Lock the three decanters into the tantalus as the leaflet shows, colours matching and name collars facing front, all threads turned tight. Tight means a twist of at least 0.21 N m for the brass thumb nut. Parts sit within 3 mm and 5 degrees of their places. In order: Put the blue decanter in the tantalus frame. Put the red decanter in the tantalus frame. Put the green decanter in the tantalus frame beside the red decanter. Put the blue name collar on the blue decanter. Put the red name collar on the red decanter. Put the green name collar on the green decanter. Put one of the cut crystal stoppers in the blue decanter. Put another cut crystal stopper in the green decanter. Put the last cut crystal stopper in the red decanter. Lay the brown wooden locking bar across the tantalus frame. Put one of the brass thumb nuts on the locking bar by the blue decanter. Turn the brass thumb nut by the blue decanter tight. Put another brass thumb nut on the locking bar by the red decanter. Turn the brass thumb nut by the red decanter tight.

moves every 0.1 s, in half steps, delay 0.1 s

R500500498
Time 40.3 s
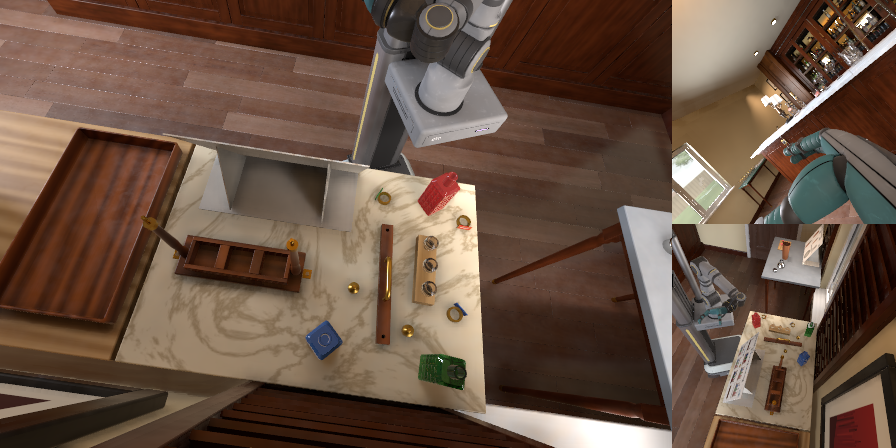C567 R498574395400494503503499600081t513490603i518589604m503590605e590568429

R500494498
R500480498e500482500
R500464498e500464500
R501452498e500450500
R501456498e500450500
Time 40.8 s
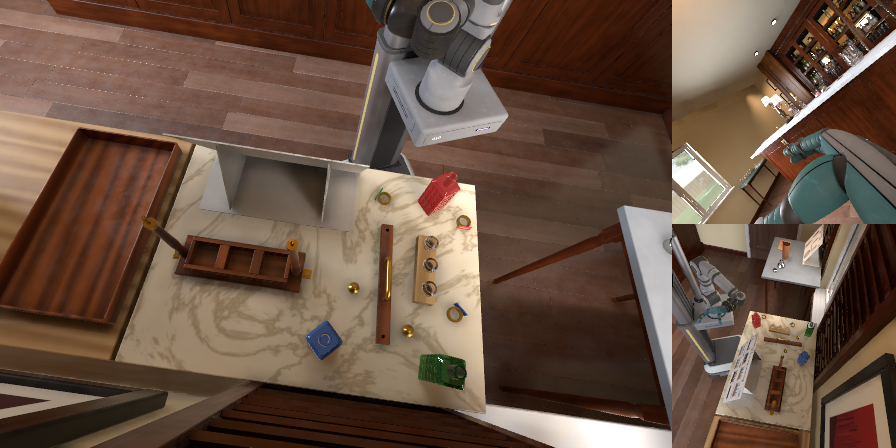C567 R498570395400494503503499600081t513490603i518589604m503590605e590564429

R501468498e500466500
hold
hold
hold
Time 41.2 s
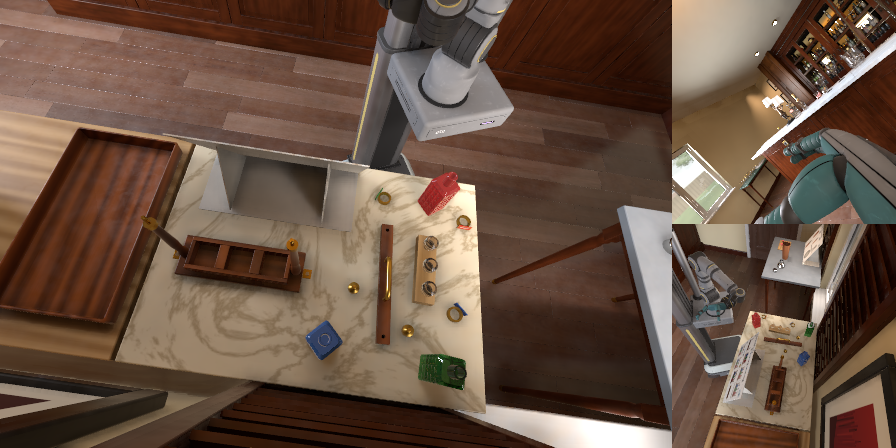C567 R499566395400494503503499600081t513490603i518589604m503590605e590560429

hold
hold
B500498499
R500500498 B498491493
B495480483
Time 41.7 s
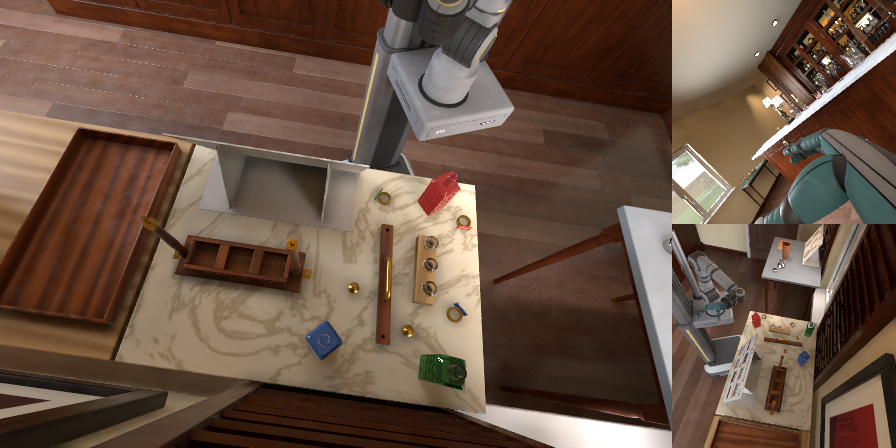C567 R498566395400494503503499600081t513490603i518589604m503590605e589560429

B492468472
B490457463
B487447456
B485440450
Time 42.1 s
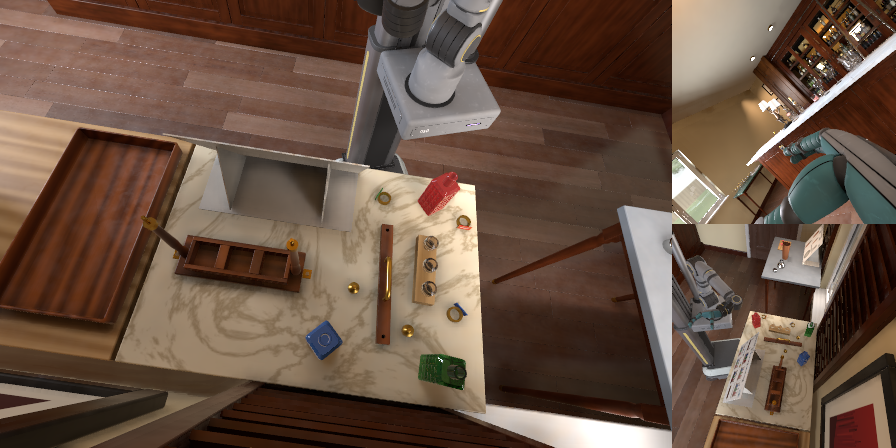C567 R480566402401494511511499599081t513490603i518589604m503590605e570560428

B483436445
B482434443
B482434443
B484436446
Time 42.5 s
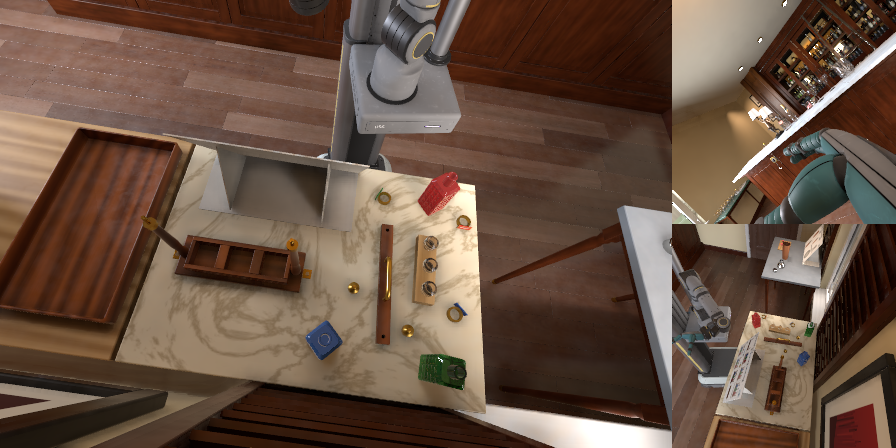C567 R443566422404494529529499596081t513490603i518589604m503590605e540560431

B485442451
B487449457
B490459465
B493470474
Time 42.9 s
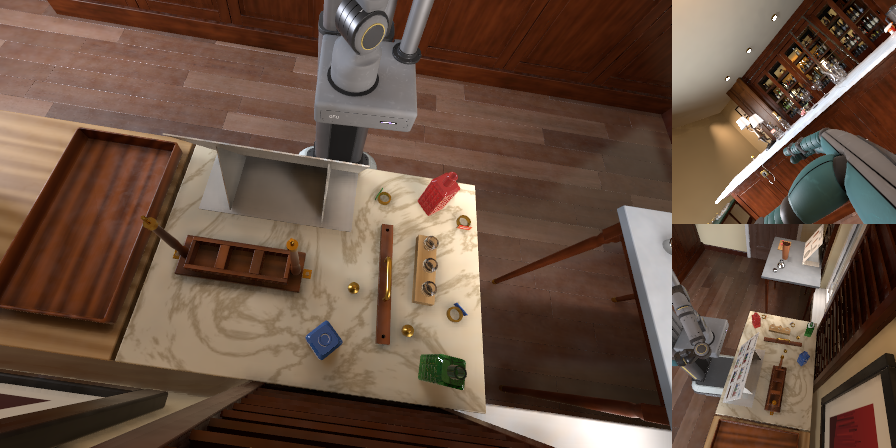C567 R418566440409494540540499591081t513490603i518589604m503590605e517560437

B496482485
B501493494
B513499499
R504498495 B530501500
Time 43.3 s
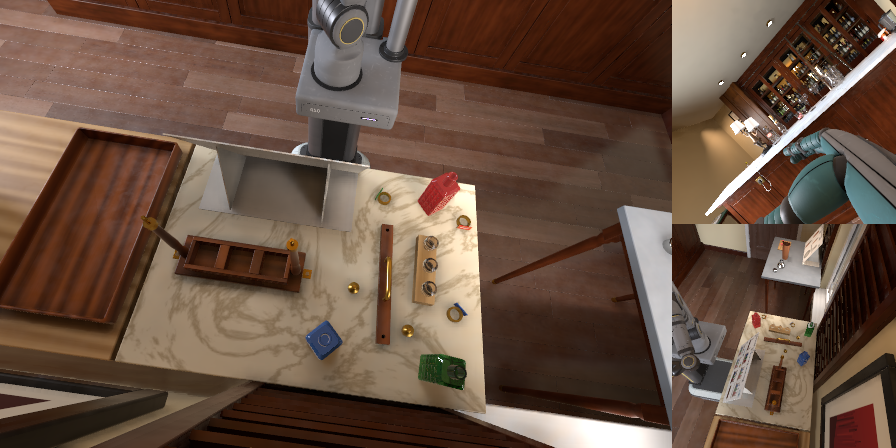C567 R414566444410494543543500590081t513490603i518589604m503590605e512560437

B544501501
B552500501
B551500500
B542500500
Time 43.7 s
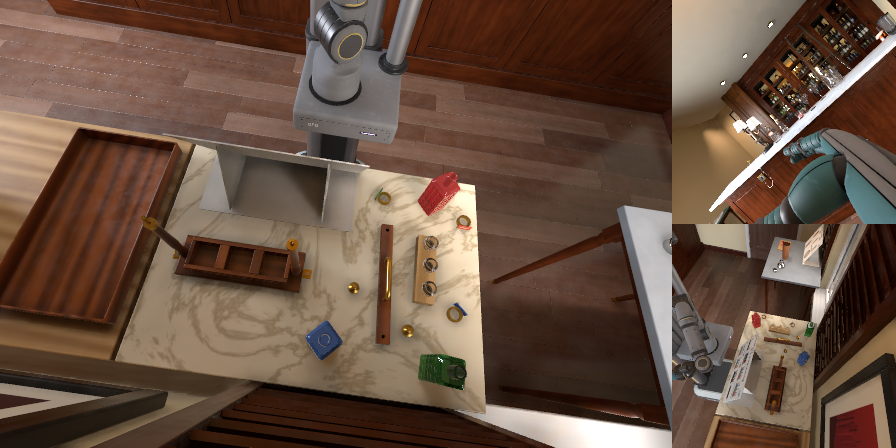C567 R412566425410494543543499590081t513490603i518589604m503590605e509560417

B527500500
hold
hold
hold
